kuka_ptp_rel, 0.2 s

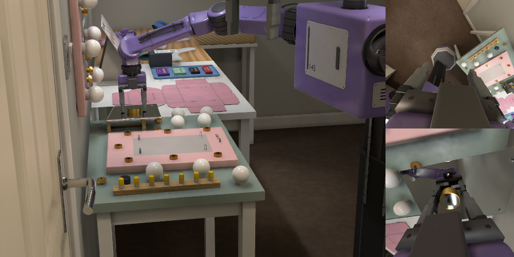R joints 97 67 53 48 -43 -83 -79, 483 -660 70, 0 0 -100, 98 -19 0, 64. L joints 154 40 59 99 94 122 -146, 420 180 453, 0 0 -100, 46 -89 0, 94. Torso joints 767. Base. Camera 968 1364 662, -31 -90 -31, -94 33 -2

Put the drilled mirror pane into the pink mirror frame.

R: PTP_REL {A1 -0.23, A2 -0.23, A3 0.01, A4 -0.35, A5 0.25, A6 -0.04, A7 -0.17}
R: GRIP(24.0)
L: PTP_REL {A1 -0.07, A2 -0.10, A3 0.01, A4 -0.09, A5 0.01, A6 -0.02, A7 0.00}
